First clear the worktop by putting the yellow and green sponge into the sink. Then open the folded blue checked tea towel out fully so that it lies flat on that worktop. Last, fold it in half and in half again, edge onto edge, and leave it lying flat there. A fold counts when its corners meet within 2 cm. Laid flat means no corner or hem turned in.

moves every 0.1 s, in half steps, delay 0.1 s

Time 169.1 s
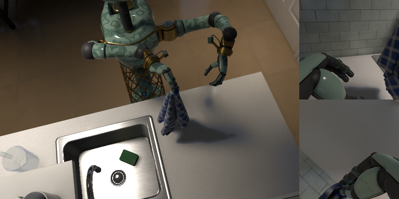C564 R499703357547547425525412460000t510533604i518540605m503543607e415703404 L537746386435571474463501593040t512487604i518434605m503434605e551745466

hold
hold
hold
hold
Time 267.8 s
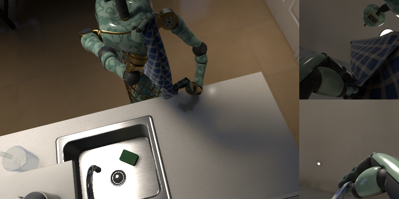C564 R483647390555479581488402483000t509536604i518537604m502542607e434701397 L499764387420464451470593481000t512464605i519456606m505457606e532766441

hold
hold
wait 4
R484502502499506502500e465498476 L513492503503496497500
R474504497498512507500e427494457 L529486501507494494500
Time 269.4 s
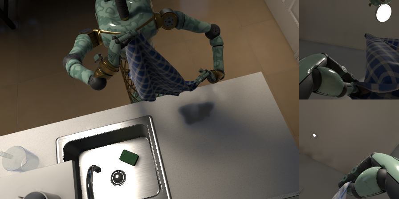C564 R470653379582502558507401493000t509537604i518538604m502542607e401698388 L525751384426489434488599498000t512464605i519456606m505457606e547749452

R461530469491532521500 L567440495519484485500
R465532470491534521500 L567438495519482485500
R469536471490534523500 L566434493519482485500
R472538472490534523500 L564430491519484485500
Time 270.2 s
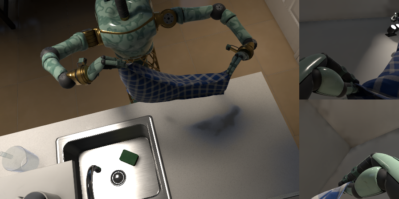C564 R458671362593537509537407494000t509537604i518539604m502542607e378696396 L555722380445528421510596528000t512464605i519456606m505457606e552727463

R491546473491530521500 L539426490517484485500
R496546476493528519500 L534428489517486485500
R499544480493522514500e498498501 L528434488515486488500e498476447
R501542481497516511500 L524438489513486488500
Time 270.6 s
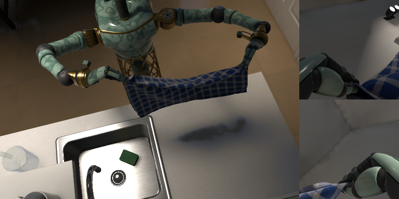C564 R457681355586550486549413490000t509537604i518539604m502542607e374695400 L565707377458544421516590541000t512464605i519456606m505457606e552726457

R502538483 L519440493511488489500
R500534485499502502500 L513446493512490491500
R501528487 L507458494510492491500
R500522492 L503466497506492492500
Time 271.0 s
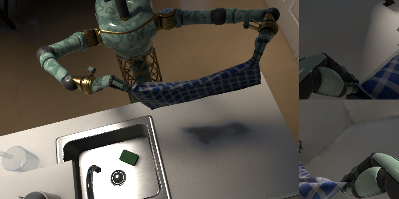C564 R458690350583553481552415488000t509538604i518539604m502542607e373697399 L570695374468554422519584551000t512463605i519456606m505457606e550716445

R499514498 L499478502e470440458
Lt505470484e481466474
R499500504500502500500 L493498506500498500500
R499500504
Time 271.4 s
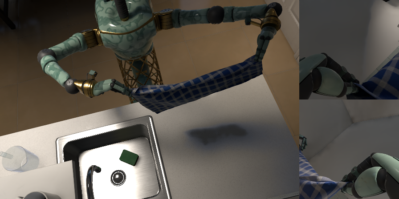C564 R459692349583553481552415488000t509538604i518539604m502542607e374699398 L571691374471557423520582553000t511463605i519456606m505457606e544705438

hold
L493502504500500500500
hold
hold
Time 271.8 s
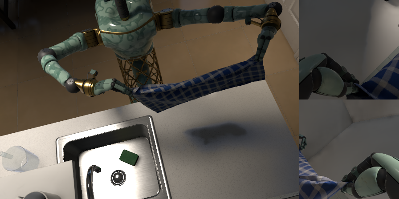C564 R459692349582553480552415488000t509538604i518539604m502542607e374699398 L572691374472557423520582554000t511463605i519457606m505457606e544705438

hold
hold
hold
hold
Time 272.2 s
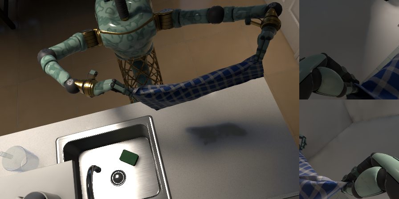C564 R459692349582553481552415488000t509538604i518539604m502542607e374699398 L571691373472557423520582554000t511463605i519457606m505457606e544705438

hold
hold
hold
hold
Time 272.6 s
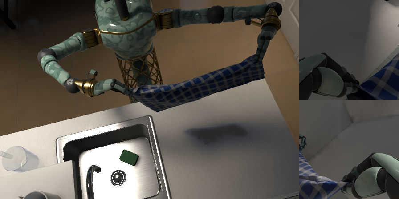C564 R459692349582553480552415488000t509538604i518539604m502542607e374699398 L572691374472557423520582554000t511463605i518458606m505457606e544705438

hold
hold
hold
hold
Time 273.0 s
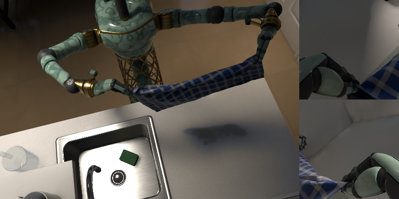C564 R459692349582553481552415488000t509538604i518539604m502542607e374699398 L571691374471557423520582554000t511463605i518458605m505457606e544705438

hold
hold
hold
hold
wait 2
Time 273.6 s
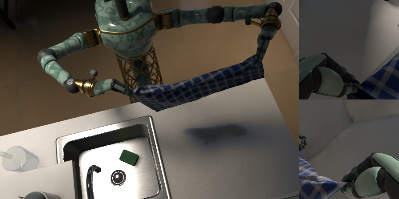C564 R459692349582553480552415488000t509538604i518539604m502542607e374699398 L572691374472557423520582554000t511463605i518458605m505457606e544705438

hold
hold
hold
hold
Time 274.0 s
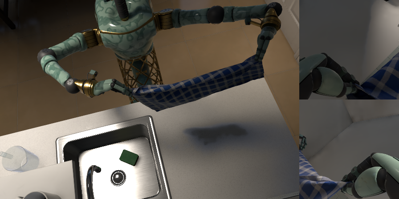C564 R459692349582553480552415488000t509538604i518539604m502542607e374699398 L571691374472557423520582554000t510463604i518459605m506456607e544705438

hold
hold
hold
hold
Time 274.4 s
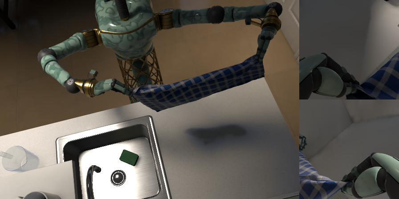C564 R459692349582553481552415488000t509538604i518539604m502542607e374699398 L572691374472557423520582554000t509462604i518459605m506456607e544705438

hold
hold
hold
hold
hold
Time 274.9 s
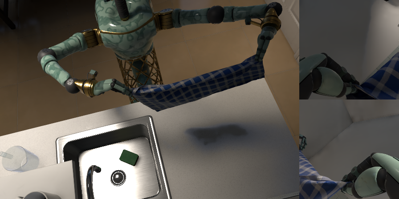C564 R459692349582553480552415488000t509538604i518539604m502542607e374699398 L572691374472557423520582554000t509462604i518459605m506456607e544705438

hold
R493486504499500498500 L492518502498502501500e520540513
R491472506498502494500 L489538499498504501500e531564525
R492464508498504494500 L485552500496506501500
R492456508498506492500 L481560499495508503500
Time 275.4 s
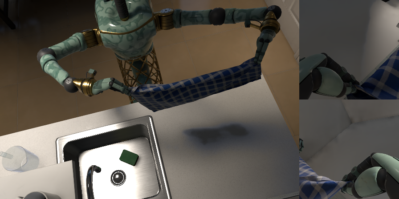C564 R458689349583551480550414488000t509538604i518539604m502542607e374698398 L571695373470557423521582553000t509462604i518459605m506456607e548712442

R494450510495506491500 L476566496495510503500
R499448511495506491500 L471572491495510503500
R503444512495508491500 L463580487495510503500
R509442512497508490500 L459584486495512503500
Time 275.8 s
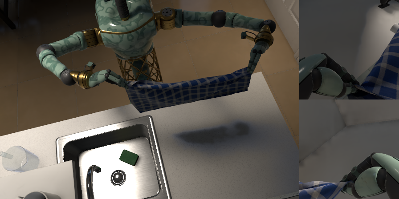C564 R458678351585546475544411488000t509538604i518539604m502542608e374695400 L567710371464552423521585548000t509462604i518459605m506456607e551724449

R516440514497508488500 L453586486495512503500
R523442517495508489500 L446584485495512503500
R528444519495508489500 L440582485493512504500
R532446520495508489500 L434578484493512504500
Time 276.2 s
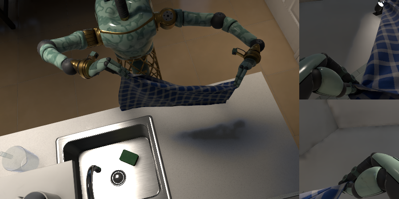C564 R463665353587539469537408488000t509538604i518539604m502543608e378690402 L558728367456548424523588542000t509462604i518459605m506456607e552730452

R538454519495508489500 L427574482495512503500
R542458518496508486500 L423568481494514502500
R546464517496508486500 L423560483492512502500
R546470517495506489500 L423552483495512503500
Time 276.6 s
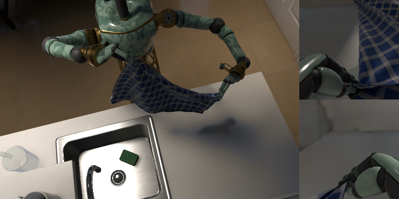C564 R472654356588530462528405489000t509538604i518539604m502543608e385686401 L543745363447542426524591535000t509462604i518459605m506456607e550738449

R546476519495506491500 L423544483495512503500
R546482519497506490500 L426538487494510502500
R542486518495506491500 L433530489494508502500
R537490515496506493500 L437524490497508503500
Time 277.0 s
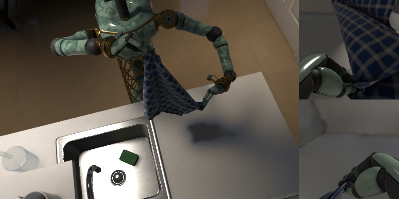C564 R484648359588523458521403490000t509538604i518539604m502543608e394685399 L526756358440537429524593529000t509462604i518459605m506456607e547745444

R532494512498504492500 L446518492497508503500
R526498512498504494500 L457512495496506501500i498518491
R512498507 L473506499t506481491i499510495m498507495
R500500506499500498500 Lt504501498i500494500m499496498
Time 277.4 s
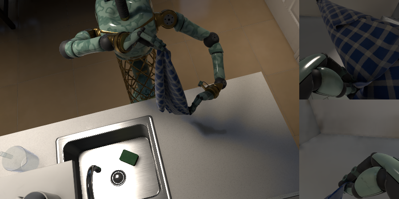C564 R492647361587518454516402491000t509538604i518539604m502543608e402687397 L515760355436534431523594525000t509463604i518459605m506456607e544750440

R495500505 L497498503t504516500i500483501m498487499
Lt503519501i498481501m499487499
Lt502518501i498484500m499489500
Lt500508500i499494500m500496500
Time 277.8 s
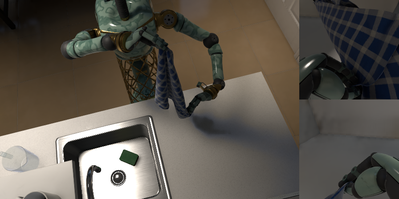C564 R492646361587517454515401492000t509538604i518539604m502543608e403687396 L514760355436534431524594524019t513476604i519444606m503443605e544750440

Lt500502500
Lt500499500i500501500
hold
L498500507
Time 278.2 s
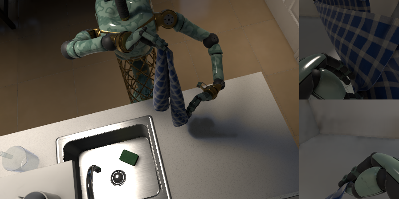C564 R493647361587517454515402492000t509538604i518539604m502543608e403687396 L514760355436534431524594524027t513481604i518441606m503441605e544750440

L508504514
L525510524t500502500i500498500m500498500
L546514531493500506500
L559516536487500514500
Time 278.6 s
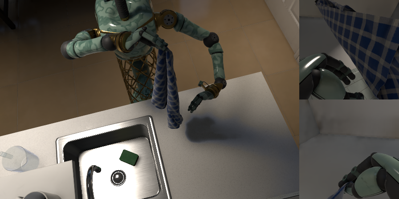C564 R492647361587517454515401492000t509538604i518539604m502543608e403687396 L517762358436534431524594524026t513480604i518441605m504441605e544750442

L561518542484500517500
L551518553481500515500
L526516576479494516500
L503516596478488518500
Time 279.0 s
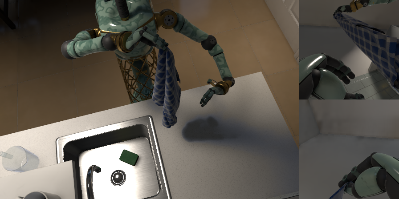C564 R493647361587517454515402492000t509538604i518539604m502543608e403687396 L531765367433518428513598513030t513482604i518439605m503439605e541754440

L489514606478486518500
L483514606479486516500
L480514605479486516500
L482512596479486516500
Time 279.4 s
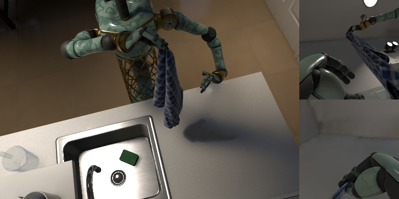C564 R493646362587517454515401492000t509538604i518539604m502543608e403687396 L531768388440498420499600498030t513482604i518439605m503439605e543756456

L486506557
L493502519
L496500501498500501500
hold
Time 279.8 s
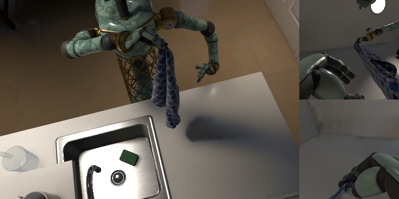C564 R492647361587517454515401492000t509538604i518539604m502543608e403687396 L529770401446487417493599489030t513482604i518439605m503439605e543756462

L497498503
hold
R494498510 L495498505
R496498509 L495498505
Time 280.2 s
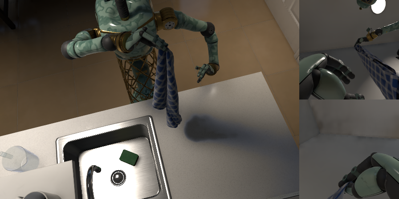C564 R493647361587517454515402492000t509538604i518539604m502543608e403687396 L529770400446486417492599488030t513482604i518439605m503439605e543757462

hold
R497500503
hold
hold
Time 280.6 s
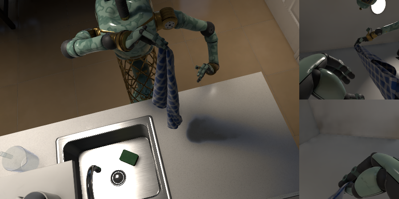C564 R493646362587517454515401492000t509538604i518539604m502543608e403687396 L529770401446486417492599488030t513482604i518439605m503439605e543757463

hold
hold
hold
R495500503
